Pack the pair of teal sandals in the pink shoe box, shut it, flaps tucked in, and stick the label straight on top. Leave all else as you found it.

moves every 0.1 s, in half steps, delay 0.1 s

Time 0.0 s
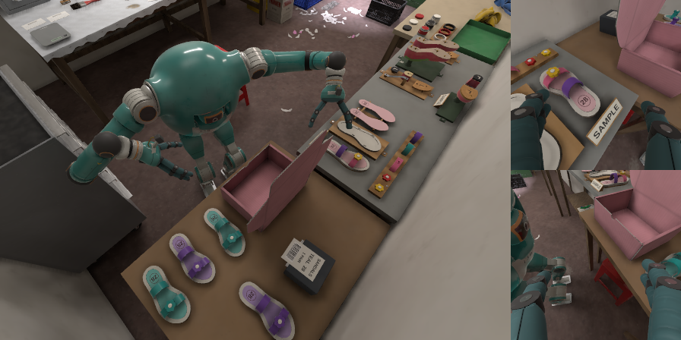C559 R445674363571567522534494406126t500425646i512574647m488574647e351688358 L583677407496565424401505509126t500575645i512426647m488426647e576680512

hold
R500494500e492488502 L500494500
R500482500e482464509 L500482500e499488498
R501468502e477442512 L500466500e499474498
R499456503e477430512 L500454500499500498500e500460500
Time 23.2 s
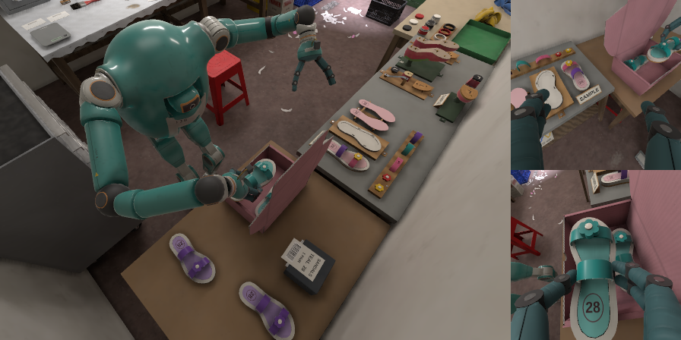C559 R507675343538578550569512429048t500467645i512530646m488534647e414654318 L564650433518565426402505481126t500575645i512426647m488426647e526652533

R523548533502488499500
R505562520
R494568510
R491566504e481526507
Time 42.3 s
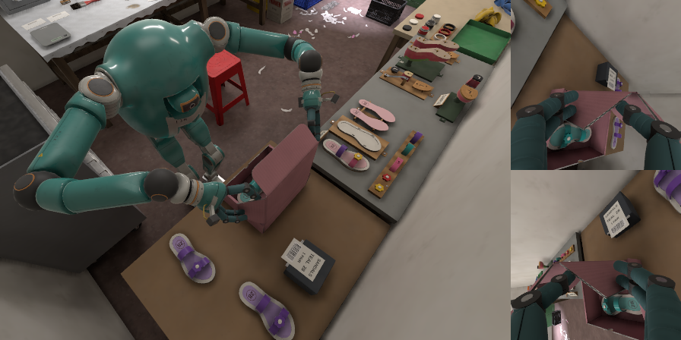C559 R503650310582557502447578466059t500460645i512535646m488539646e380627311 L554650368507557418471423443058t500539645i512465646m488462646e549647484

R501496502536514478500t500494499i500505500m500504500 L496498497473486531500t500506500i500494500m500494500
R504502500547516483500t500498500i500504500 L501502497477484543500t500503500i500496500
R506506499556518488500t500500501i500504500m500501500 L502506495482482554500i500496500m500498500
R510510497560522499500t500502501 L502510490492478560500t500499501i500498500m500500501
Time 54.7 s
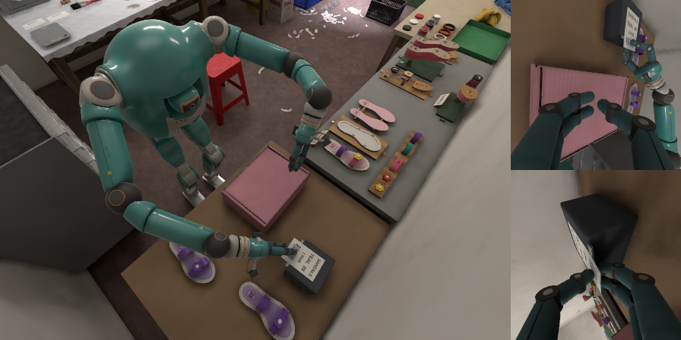C559 R535692289592538501463588529004t500489645i512510647m488509647e414657319 L539670353472578444453438438003t500511645i512490646m488490647e547647457

Ri500495500m500495500
R500500500i500495500
Rt500505499i500498499m500497499
Rt500511496i500494497m500494497
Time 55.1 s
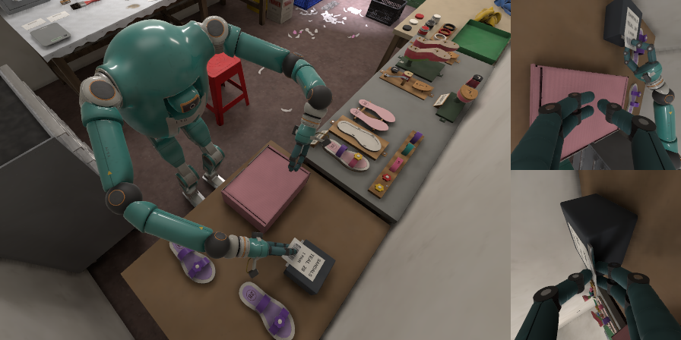C559 R535692289592539501463588529002t500487645i512507647m488505647e414657319 L539670353472578444453438438003t500511645i512490646m488490647e547647457

Rt500515493i500490494m500490494
Rm500489494
R500498500t500514494m500487494
R500494500501500502500i500491496 L500500500
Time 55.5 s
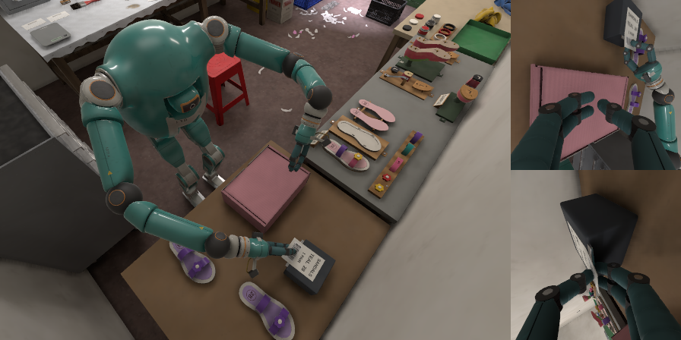C559 R535692289592539501463588529000t500490644i512505645m488506646e414657319 L539670353472578444453438438003t500511645i512490647m488490647e547647457

R502488499505500506500
R504482498509500509500i500490496m500487494
R504474498510500511500t500512494i500488495
R505466497511500513500i500485494
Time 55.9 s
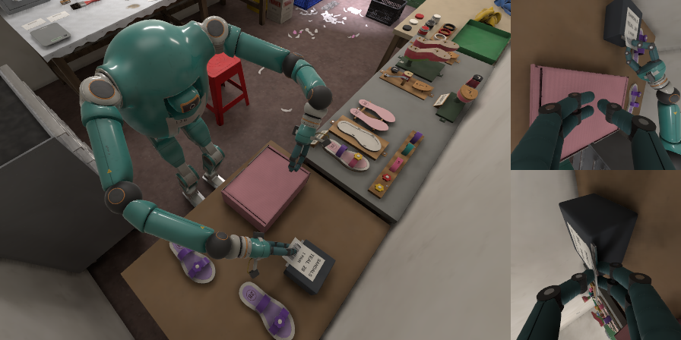C559 R536690289589545503457584534000t500493644i512510647m488504646e416652318 L539670353472578444453438438003t500511645i512490646m488490647e547647457

R508456494508500512500t500509495i500484492m500490495
R510450493506500508500i500479490
R509438496
R500436500501500502500t500508497i500483492
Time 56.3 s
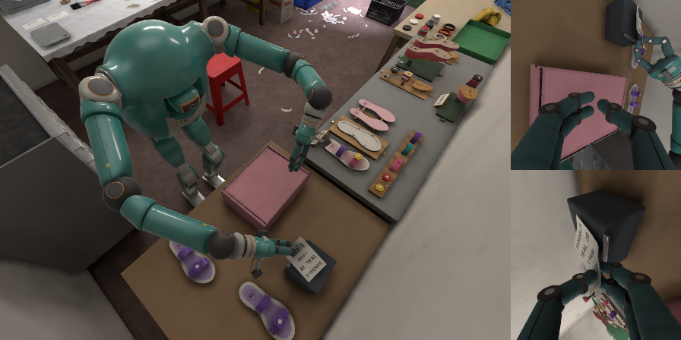C559 R537679287586550505452579538000t500492644i512505646m488504646e419643317 L539670353472578444453438438003t500511645i512490646m488490647e547647457

R484442513t500510496i500490495m500490495
R469440527
R457448548
R454460570
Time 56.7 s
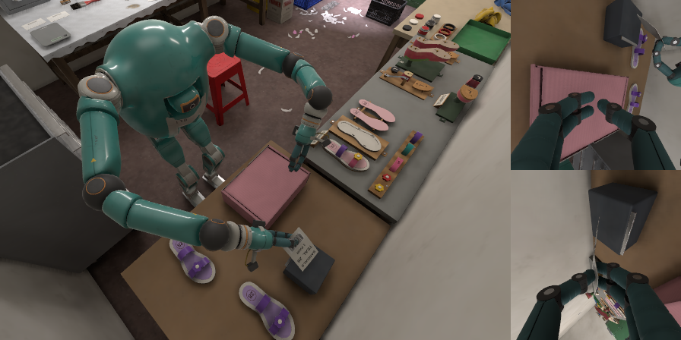C559 R531666293586551504452579538000t500492644i512505646m488504646e409632312 L539670353472578444453437438003t500511645i512490647m488490647e547647457

R461482589501498502500
R471498599e465436497
R478506600504498503500e483442502
R480508599e490462503
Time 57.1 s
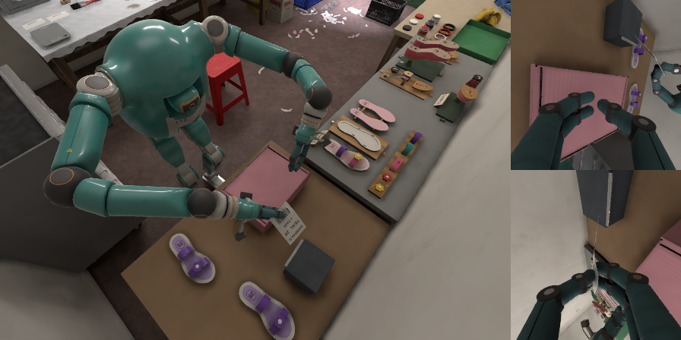C559 R524664313586551505451578538000t500492644i512505646m488504646e401619311 L539670353472578444453437438003t500511645i512490646m488490647e547647457

R479514602504500503500
R478508605504500503500
R478512603
R480510599501500502500e508532498
